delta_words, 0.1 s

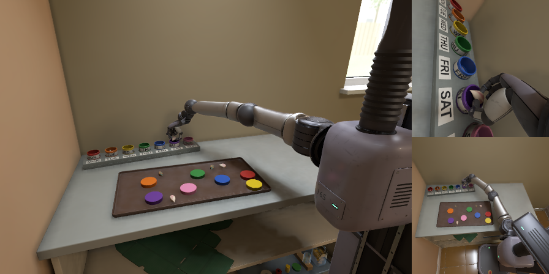R -155 410 1061, 0 100 0, -89 0 46, 7, tips 14 25 90, 15 52 91, 5 37 56, -8 35 50. Base. Camera 461, 0 35 94, 100 0 0

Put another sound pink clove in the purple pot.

R left 1 up 5 open 5t500496500i500504500m500500500r500500500 B500500500
